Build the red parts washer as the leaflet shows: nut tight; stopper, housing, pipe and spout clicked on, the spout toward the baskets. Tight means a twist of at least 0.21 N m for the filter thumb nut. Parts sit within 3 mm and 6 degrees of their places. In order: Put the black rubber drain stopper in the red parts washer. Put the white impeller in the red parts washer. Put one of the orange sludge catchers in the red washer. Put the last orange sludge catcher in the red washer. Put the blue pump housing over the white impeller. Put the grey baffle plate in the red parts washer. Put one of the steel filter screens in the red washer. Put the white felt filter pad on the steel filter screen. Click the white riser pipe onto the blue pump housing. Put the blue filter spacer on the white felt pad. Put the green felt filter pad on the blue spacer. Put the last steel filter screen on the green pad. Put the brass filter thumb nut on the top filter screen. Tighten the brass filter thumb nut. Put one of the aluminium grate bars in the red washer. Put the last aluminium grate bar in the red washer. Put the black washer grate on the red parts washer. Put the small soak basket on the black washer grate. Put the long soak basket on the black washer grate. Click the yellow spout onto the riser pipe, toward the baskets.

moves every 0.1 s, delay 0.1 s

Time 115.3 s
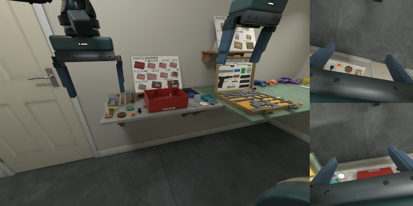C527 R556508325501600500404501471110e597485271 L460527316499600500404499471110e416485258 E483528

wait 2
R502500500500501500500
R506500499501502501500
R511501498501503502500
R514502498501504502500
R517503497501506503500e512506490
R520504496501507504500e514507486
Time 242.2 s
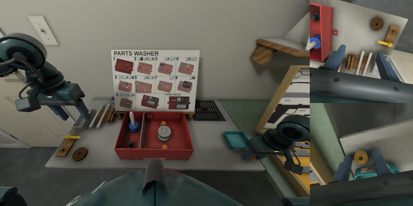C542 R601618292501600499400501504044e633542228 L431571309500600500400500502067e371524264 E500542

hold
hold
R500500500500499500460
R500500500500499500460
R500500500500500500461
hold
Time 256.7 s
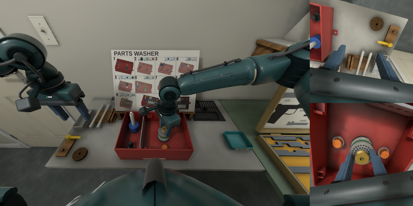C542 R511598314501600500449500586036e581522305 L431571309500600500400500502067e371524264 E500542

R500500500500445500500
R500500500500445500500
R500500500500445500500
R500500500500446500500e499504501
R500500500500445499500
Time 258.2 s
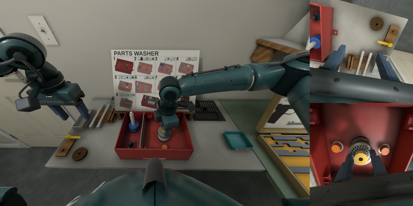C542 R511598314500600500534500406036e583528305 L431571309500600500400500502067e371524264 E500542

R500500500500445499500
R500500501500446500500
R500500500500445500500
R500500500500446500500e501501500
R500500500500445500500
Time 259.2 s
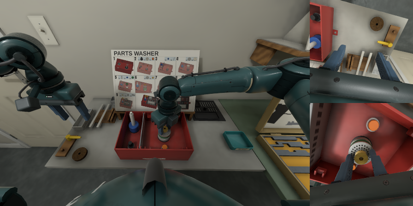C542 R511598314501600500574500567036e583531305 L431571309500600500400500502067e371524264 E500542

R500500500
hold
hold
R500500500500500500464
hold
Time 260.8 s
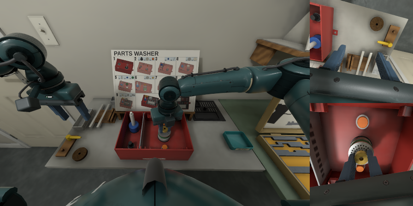C542 R511598314501600500599499515025e583530305 L431571309500600500400500502067e371524264 E500542

R500500500500555500500
R500500500500555500500e501495499
R501500500500555500500
R501500500500555500500
R501500500500555500500
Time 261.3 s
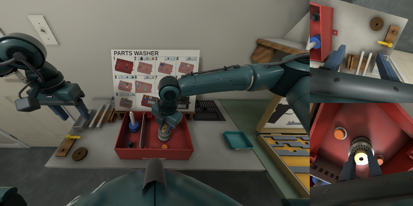C542 R511598314500600500567499426025e583528305 L431571309500600500400500502067e371524264 E500542

R501500500500555500500e498496500
R501500500500555500500
R501499500500555500500
R501499500500554500500e500495499
R501499499500554499500
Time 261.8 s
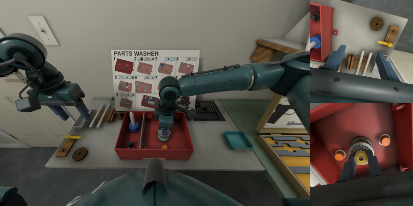C542 R511598314500600500475500403025e583528305 L431571309500600500400500502067e371524264 E500542

R501499499500555499500
R501499499500555500500e500495499
R501499499500555500500
R501499499500555500500
R501499499500555500500e497495500
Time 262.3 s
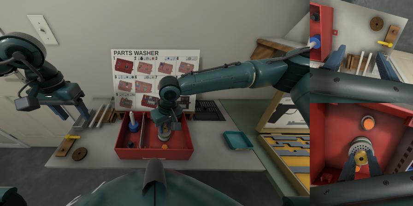C542 R511598314500600500406500466025e583525305 L431571309500600500400500502067e371524264 E500542

R500499499500554500500
R500499499500555500500
R500499499500555500500e498494499
R500499499500555500500
R500499499500554500500
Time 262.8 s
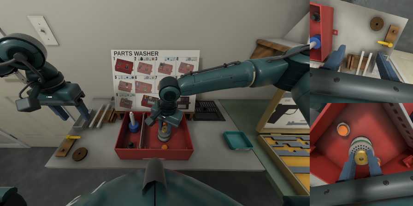C542 R511598314500600500420500560025e582523305 L431571308500600500400500502067e371524264 E500542

R500499499500554500500e498492499
R500499499500543500500
R500499499500522500500
hold
hold
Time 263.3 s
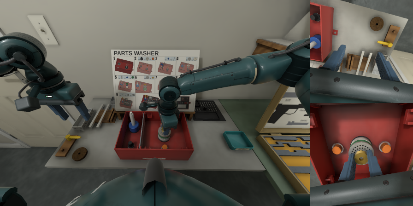C542 R511598314500600500485500599025e581520304 L431571309500600500400500502067e371524264 E500542

R500499499500500500511
hold
hold
hold
R500500501500496500500
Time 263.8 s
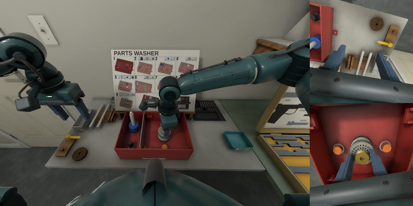C542 R511598314500600500486500599036e581520304 L431571309500600500400500502067e371524264 E500542

R500500501500478500500
R500500500500458500500
R500500500500447500500
R500500500500445500500e501502500
R500500500500445500500
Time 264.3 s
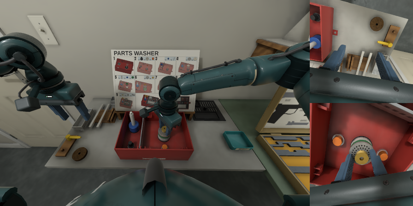C542 R511598314500600500440500580036e582522305 L431571309500600500400500502067e371524264 E500542

R500500500500445500500
R500500500500446499500
R500500500500446500500
R500500500500445500500e499504501
R500500500500445500500
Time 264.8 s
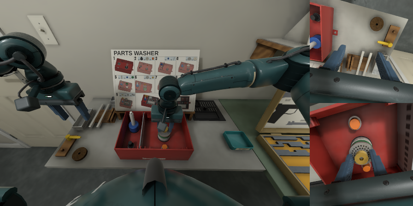C542 R511598314500600500400500495036e582525305 L431571309500600500400500502067e371524264 E500542

R500500500500446500500
R500501500500446500500e500502500
R500500500500445499500
R500500500500445499500
R500500500500446500500
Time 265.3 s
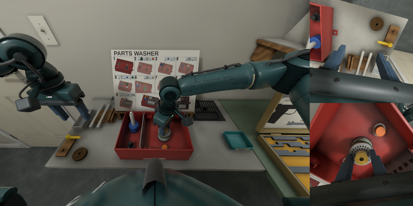C542 R511598314501600500449500414036e583526305 L431571309500600500400500502067e371524264 E500542

R500500500500446500500e501502500
R500500500500445500500
R500500500500445500500
R500500500500445500500
R500500500500445500500e500501500
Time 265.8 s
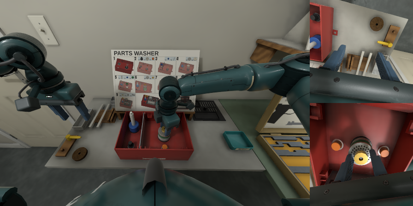C542 R511598314500600500543500410036e583529305 L431571309500600500400500502067e371524264 E500542

R500500500500445500500
R500500500500445500500
R500500500500445500500e501501500
R500500500500446500500
R500500500500446500500
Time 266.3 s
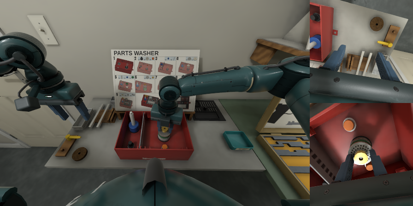C542 R511598314500600500599499486036e583530305 L431571309500600500400500502067e371524264 E500542

R500500500500446500500
R500500500500445500500e500500500
R500500500500449500500
R500500500500467500500
hold
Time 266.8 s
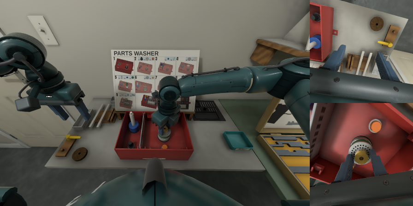C542 R511598314501600500568500573036e584531305 L431571309500600500400500502067e371524264 E500542

R500500501500498500500
hold
hold
R500500499500500500464
hold
